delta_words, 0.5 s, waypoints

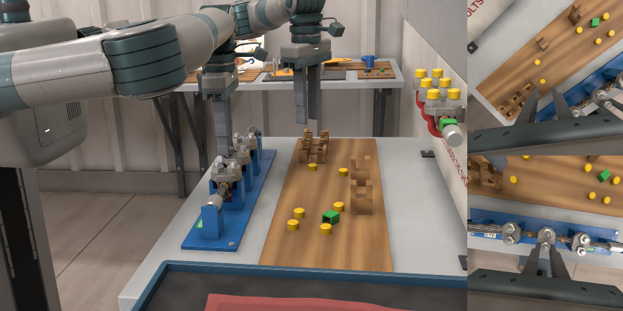R -39 352 1079, 0 100 0, -20 0 -98, 23. L 148 316 1162, 0 100 0, -67 0 -75, 35. Camera 447, -2 33 95, 100 6 0

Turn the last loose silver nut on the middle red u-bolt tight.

R right 2 away 3 cw 46 open 15 L right 0
